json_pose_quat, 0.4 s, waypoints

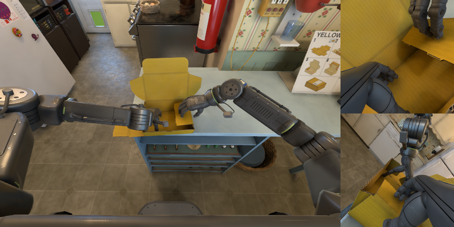R 490 -79 875, 11 20 -97, -5 98 20, 45, tips 12 10 105, 17 67 105, 3 69 105, -10 69 102, -23 70 92. L 487 56 820, 0 -14 -99, -100 7 -1, 77, tips 13 5 105, 18 -83 105, 3 -86 105, -11 -84 102, -23 -82 89. Base. Head 0 52. Camera 146 0 1342, 60 0 -80, 0 -100 0
{"right": {"position": [0.490, -0.079, 0.875], "rotation": [0.055, -0.021, 0.993, 0.101], "gripper": 0.045, "thumb": [0.012, 0.010, 0.105], "index": [0.017, 0.067, 0.105], "middle": [0.003, 0.069, 0.105], "ring": [-0.010, 0.069, 0.102], "little": [-0.023, 0.070, 0.092]}, "left": {"position": [0.487, 0.056, 0.820], "rotation": [0.047, 0.681, -0.729, 0.050], "gripper": 0.077, "thumb": [0.013, 0.005, 0.105], "index": [0.018, -0.083, 0.105], "middle": [0.003, -0.086, 0.105], "ring": [-0.011, -0.084, 0.102], "little": [-0.023, -0.082, 0.089]}, "base": [0.000, 0.000, 0.000], "head": [0.002, 0.909]}

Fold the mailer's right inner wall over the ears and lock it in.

{"right": {"position": [0.491, -0.079, 0.869], "rotation": [0.056, -0.019, 0.994, 0.096], "gripper": 0.044, "index": [0.018, 0.067, 0.105], "ring": [-0.010, 0.070, 0.102]}, "left": {"position": [0.492, 0.058, 0.899], "rotation": [0.056, 0.691, -0.719, 0.044], "gripper": 0.081, "thumb": [0.013, 0.009, 0.104], "index": [0.018, -0.088, 0.105], "middle": [0.003, -0.088, 0.105], "ring": [-0.011, -0.088, 0.102], "little": [-0.024, -0.086, 0.087]}}
